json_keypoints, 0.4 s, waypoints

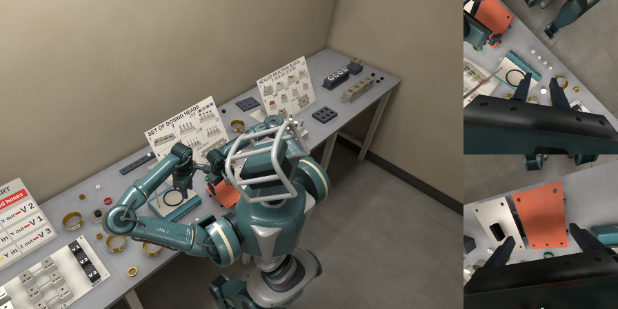R 380 -38 902, 2 -18 -98, -12 98 -18, 110. L 304 180 1091, 0 -1 -100, -60 80 -1, 37. Base. Camera -445 514 2094, 57 -42 -71, -59 -81 0
{"right": {"points": [377.5, -16.6, 1019.8, 387.6, -101.9, 913.7, 372.1, 24.9, 889.9]}, "left": {"points": [303.5, 180.2, 1210.8, 286.7, 202.4, 1090.7, 321.0, 156.6, 1091.0]}, "base": [0.0, 0.0, 0.000]}

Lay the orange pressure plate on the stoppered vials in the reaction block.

{"right": {"points": [376.5, -10.4, 1010.6, 386.6, -95.1, 904.1, 371.7, 31.9, 880.9]}, "left": {"points": [303.2, 179.9, 1211.1, 286.5, 202.2, 1090.9, 320.8, 156.3, 1091.3]}, "base": [-0.1, -0.2, 0.000]}
